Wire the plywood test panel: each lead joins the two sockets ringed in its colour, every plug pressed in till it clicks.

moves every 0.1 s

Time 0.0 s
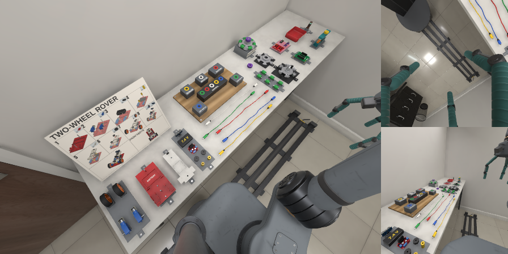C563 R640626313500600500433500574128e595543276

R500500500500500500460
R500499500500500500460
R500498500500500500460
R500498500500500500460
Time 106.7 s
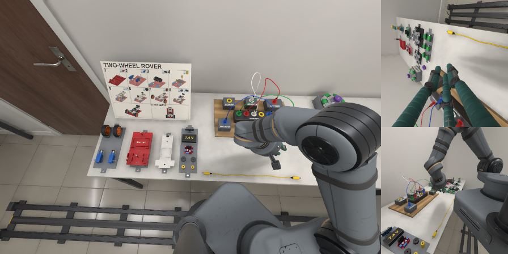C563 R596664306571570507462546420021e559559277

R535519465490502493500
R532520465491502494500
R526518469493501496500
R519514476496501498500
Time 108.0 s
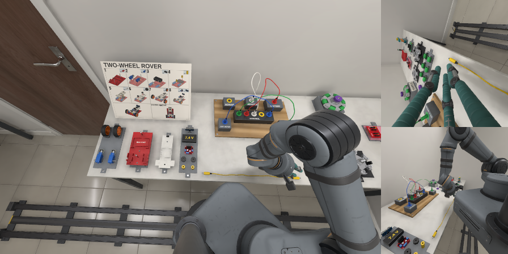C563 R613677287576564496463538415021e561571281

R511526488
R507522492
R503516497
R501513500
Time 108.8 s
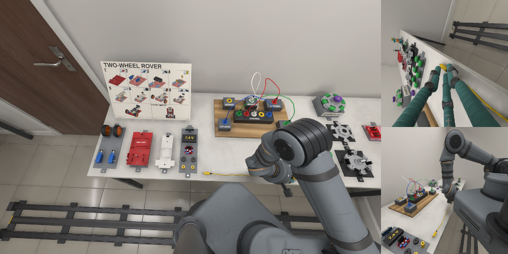C563 R617689284577563497465539415020e561583284

R500504500
hold
hold
hold
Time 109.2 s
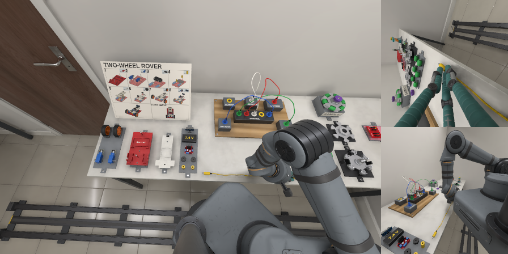C563 R617690284577564498465539415010e561584283

hold
hold
R501489500499501501500
R500477503500502503500
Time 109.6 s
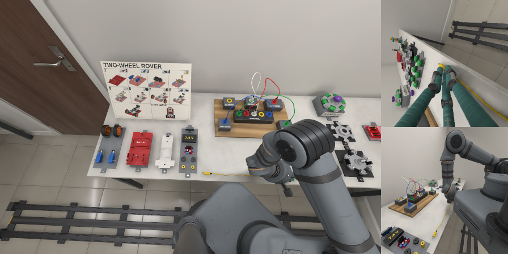C563 R617688284577564497464539415009e562581283

R498473511504504507500
R497474518506506510500
R497479522507507513500
R497483524508507515500
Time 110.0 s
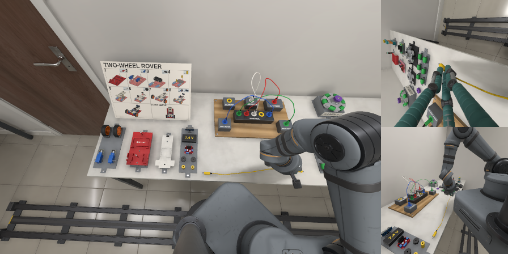C563 R615677291565576497451538421009e572564277

R497485524509507515500
R496486525509507515500
R496488526508508515500
R497489526508508515500
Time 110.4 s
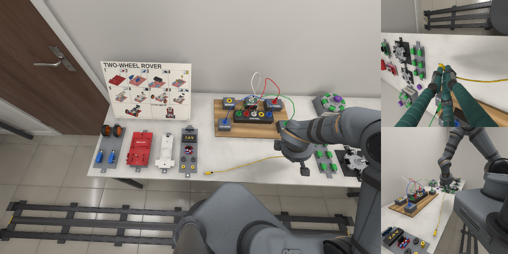C563 R614671302546589501434534433009e584554271

R496490526509507515500
R496490526509507515500
R496491527508507515500
R496493528508508515500
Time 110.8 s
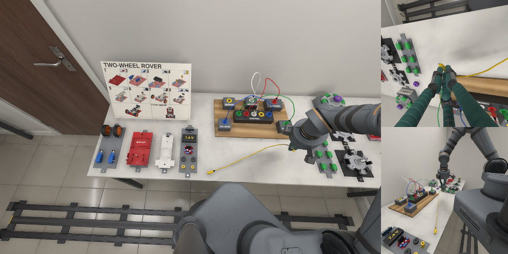C563 R612666314525597508421525445009e592550269

R495494528509508515500
R495494527509507515500
R496495527509507515500
R495497528509507515500
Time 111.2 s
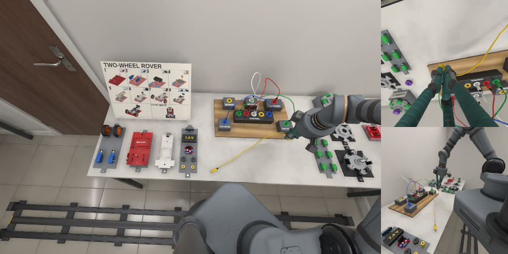C563 R610664326504598519411512457009e598550270

R494499528509508515500
R494499528509508516500
R492499528509507516500
R491500527509507516500
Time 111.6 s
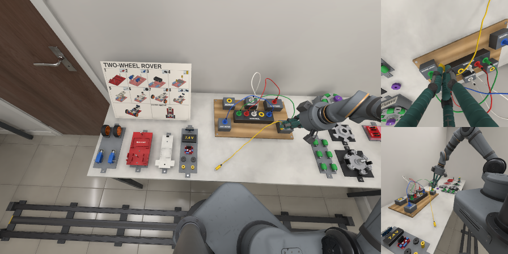C563 R608663338485594532405496468009e605556272

R489501527509508516500
R487501527509508516500
R484501527509507515500
R482502527508507514500
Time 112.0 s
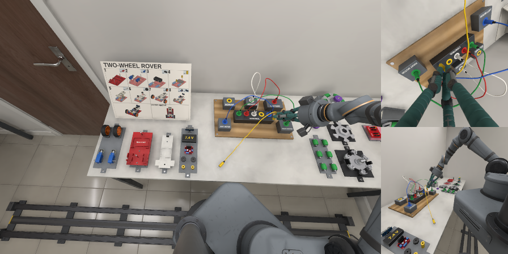C563 R603663351469583546405477477009e609564274

R482502525505505511500
R483502521503502506500
R489502512502501503500
hold
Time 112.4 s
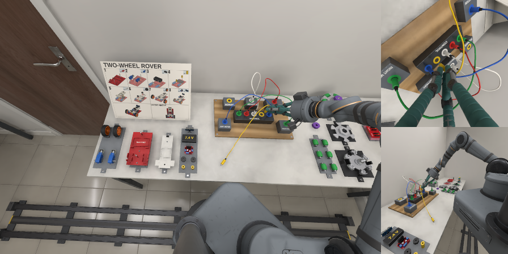C563 R597664359463577552407468480009e609569278

hold
R499500499
hold
R498501500
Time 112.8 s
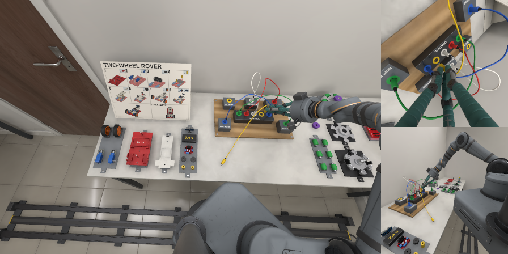C563 R596664359463576552407468480009e609569278

hold
R499500500
hold
hold
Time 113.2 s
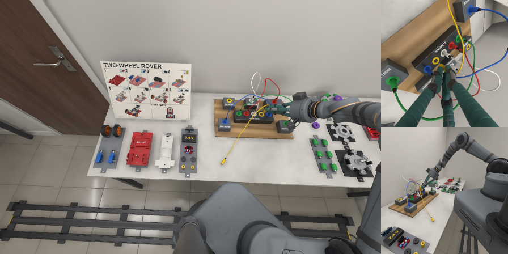C563 R596664360462577552407468480009e609569278

R498507501501500498500
R497513503501500497500
R498514503501500498500
R500511502501500499500
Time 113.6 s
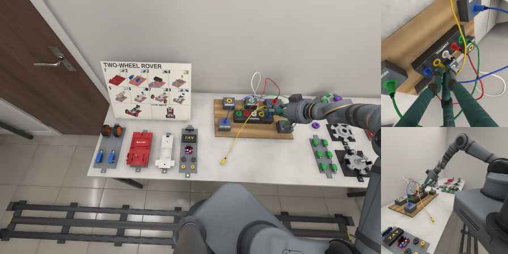C563 R595668360465577553407471480009e608572279

R501509500
R500506499
R500506499
R500508500
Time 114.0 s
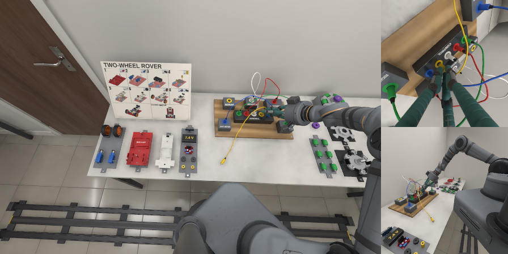C563 R595671361465576554406471480009e608575279

R500509500
R500511500
R500513500
R500514499
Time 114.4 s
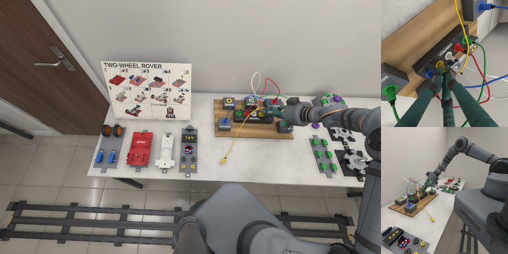C563 R595672361464576555407471479009e609576280

hold
hold
R500505500
R500500499
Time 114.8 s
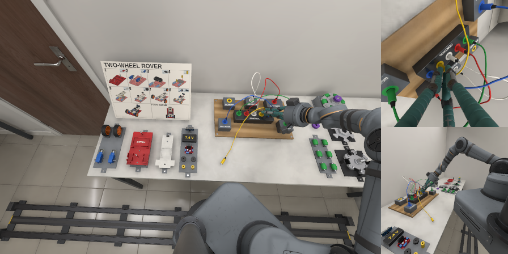C563 R595672361464576555407471479009e609576280

R500499499
hold
R500499500
hold
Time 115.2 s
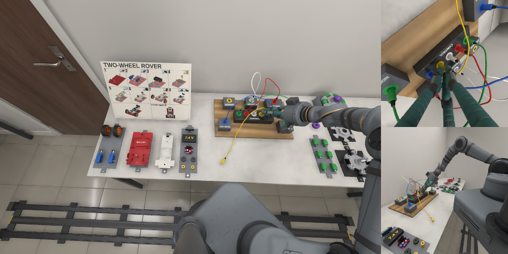C563 R595672361465577554406471480009e608575279

hold
hold
R500498500
R501497500
hold
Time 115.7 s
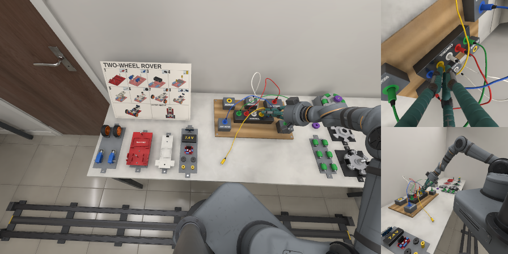C563 R595672360465577553406471480009e608575279

hold
R500500499500500500500
hold
hold
hold
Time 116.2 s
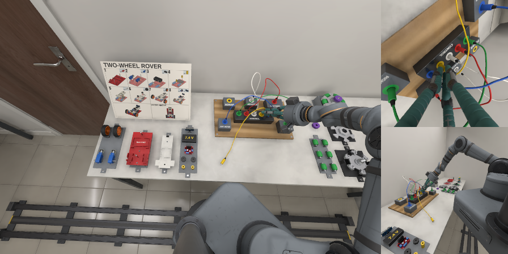C563 R595672360465577553406471480009e608575280

R500500499500500500511
hold
hold
hold
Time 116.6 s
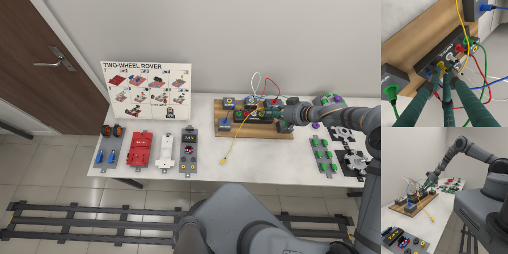C563 R595672360465577553406471480021e608575280

R501497499
R504487494
R505479487
R500476479498497501500
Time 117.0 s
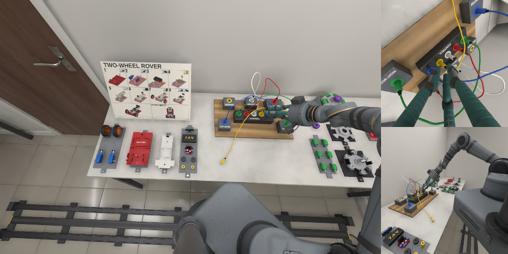C563 R596666356465577553406471479021e608571276

R491478476495493502500
R485486477492490502500
R481493479489487503500
R479497481488485503500
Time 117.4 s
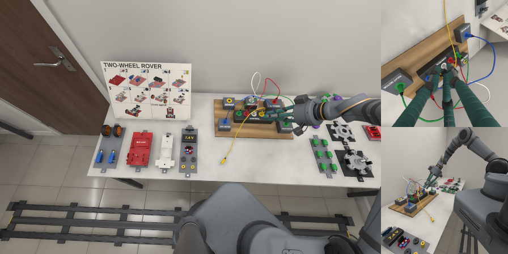C563 R590660346455581537412465469021e608563275

R478500482489485503500
R477502482489486503500
R477503483488486503500
R476504484488486503500
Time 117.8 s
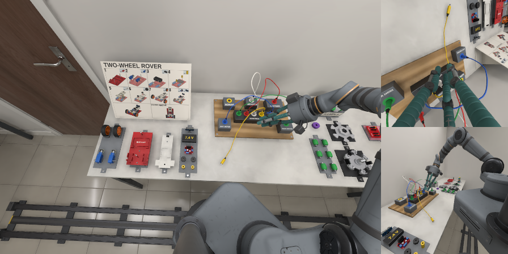C563 R580660339446583512421455458021e606564283

R476506484489486503500
R476506484489486502500
R477507485489486502500
R477508486489486503500
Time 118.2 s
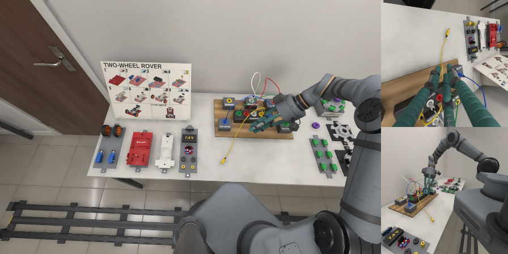C563 R570663332443581487433445450021e602568293

R477509486489486503500
R477509487489486503500
R477510487489486503500
R477511487489487503500
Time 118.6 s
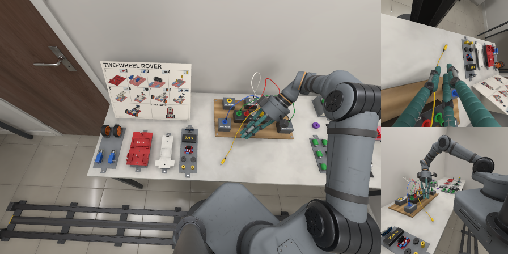C563 R560667326445574461447434448021e595577305

R477512488490487502500
R476512488490487502500
R476512488491488502500
R479512488494492502500
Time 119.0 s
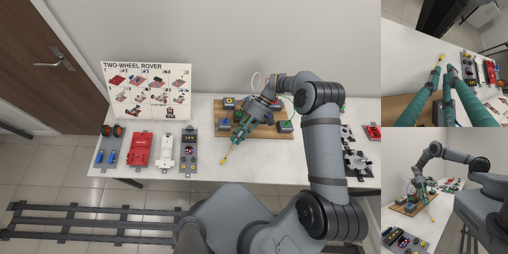C563 R550673320452566442458425449021e585587316

R484510490497496501500
R491504494
R497501499
R500500501500500500500
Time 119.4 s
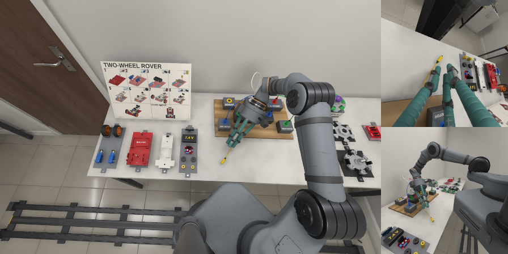C563 R546675318453564440460423450021e581589318

hold
hold
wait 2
R501501500
hold
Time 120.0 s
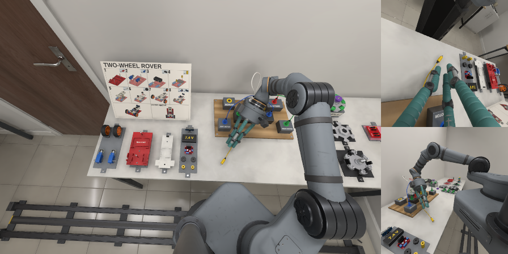C563 R546675318453564439460423450021e581589318

hold
hold
R497506491
R493513481
R491518474
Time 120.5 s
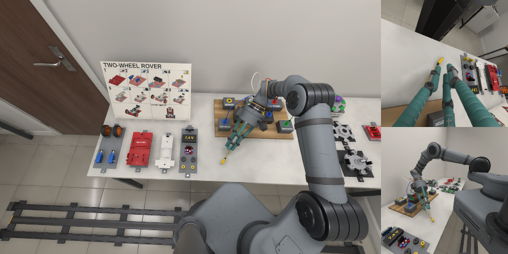C563 R545678314453564439460423450021e580589317

R491522473501499500500
R494521482
R497518493500500500500
R500514498
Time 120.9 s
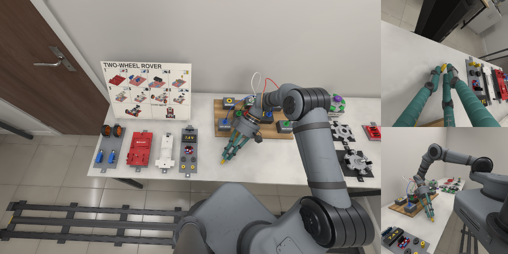C563 R542687306454564439461424449021e579592315

R500511500
R500507500
R500504500501500500480
R500505500
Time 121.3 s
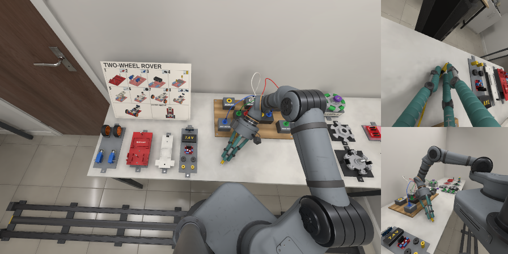C563 R542689306453564439461423449020e579595316

hold
R498504501
hold
hold
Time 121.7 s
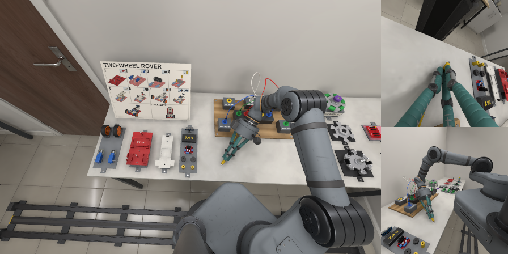C563 R543690306453564439460423449009e579595316

hold
hold
hold
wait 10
R498490502
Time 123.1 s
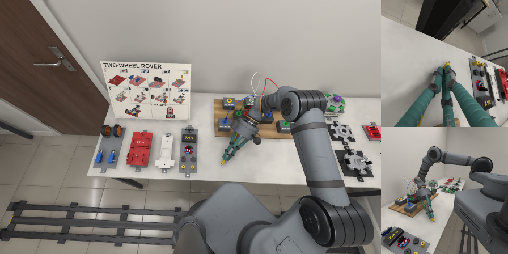C563 R543690306453564439461424449009e579595316

R498476504502500499500e499479491
R498464507505501494500e496464481
R497458511509502491500
R495459515511502489500
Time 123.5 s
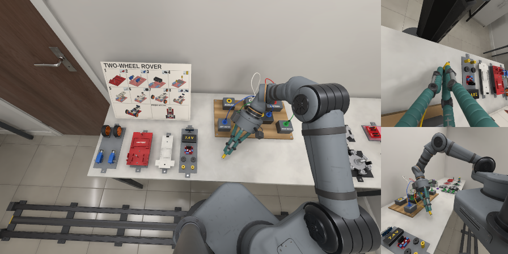C563 R541674311459575448452434442009e577580308

R494464517511502487500
R494467521512502487500
R495469523513502487500
R495471526513502487500
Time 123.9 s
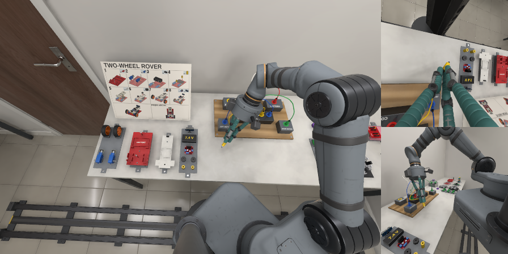C563 R539659320474590466439457433009e571563297

R495474529513502487500
R495478532513502486500
R495481534513502486500
R496484536513502487500
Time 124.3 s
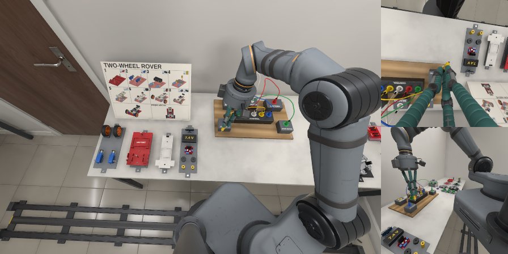C563 R537649334493599485431485430009e564556294

R497486537513502487500
R499489538514502487500
R501492539514502486500
R503495540514502486500
